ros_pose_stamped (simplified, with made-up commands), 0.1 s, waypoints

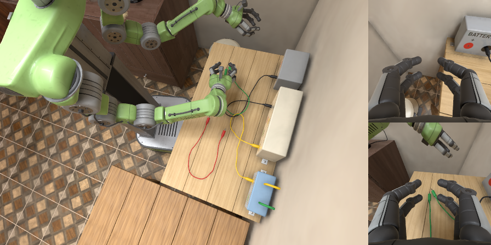R 486 86 977, 4 89 -45, 100 -4 0, 32, tips 18 -24 147, 18 24 146, -18 24 146, -18 -24 146. L 603 322 961, 82 0 -57, -1 -100 0, 32, tips 18 23 146, 18 -24 146, -18 -24 147, -18 24 147. Base. Camera 558 -412 1847, -23 25 -94, 97 16 -20
right_pose: {position: {x: 0.4863, y: 0.0865, z: 0.9766}, orientation: {x: -0.615, y: -0.590, z: -0.379, w: 0.360}}
right_gripper: {position: 0.0315}
right_thumb: {thumb_x: 0.0184, thumb_y: -0.0236, thumb_z: 0.1466}
right_index: {index_x: 0.0184, index_y: 0.0239, index_z: 0.1463}
right_middle: {middle_x: -0.0184, middle_y: 0.0239, middle_z: 0.1463}
right_ring: {ring_x: -0.0184, ring_y: -0.0239, ring_z: 0.1463}
left_pose: {position: {x: 0.6027, y: 0.3222, z: 0.9611}, orientation: {x: -0.887, y: 0.005, z: -0.462, w: 0.000}}
left_gripper: {position: 0.0315}
left_thumb: {thumb_x: 0.0181, thumb_y: 0.0234, thumb_z: 0.1463}
left_index: {index_x: 0.0184, index_y: -0.0241, index_z: 0.1461}
left_middle: {middle_x: -0.0184, middle_y: -0.0240, middle_z: 0.1466}
left_ring: {ring_x: -0.0184, ring_y: 0.0239, ring_z: 0.1468}
base: {forward: 0.0000, left: 0.0000, turn_left: 0.000}

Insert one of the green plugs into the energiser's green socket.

right_pose: {position: {x: 0.4871, y: 0.0932, z: 0.9756}, orientation: {x: -0.617, y: -0.592, z: -0.376, w: 0.358}}
right_gripper: {position: 0.0314}
right_thumb: {thumb_x: 0.0184, thumb_y: -0.0242, thumb_z: 0.1468}
right_index: {index_x: 0.0184, index_y: 0.0242, index_z: 0.1463}
right_middle: {middle_x: -0.0184, middle_y: 0.0242, middle_z: 0.1463}
right_ring: {ring_x: -0.0184, ring_y: -0.0243, ring_z: 0.1463}
left_pose: {position: {x: 0.6036, y: 0.3289, z: 0.9580}, orientation: {x: -0.887, y: 0.002, z: -0.461, w: -0.003}}
left_thumb: {thumb_x: 0.0181, thumb_y: 0.0230, thumb_z: 0.1462}
left_index: {index_x: 0.0184, index_y: -0.0242, index_z: 0.1461}
left_middle: {middle_x: -0.0184, middle_y: -0.0236, middle_z: 0.1463}
left_ring: {ring_x: -0.0184, ring_y: 0.0238, ring_z: 0.1469}
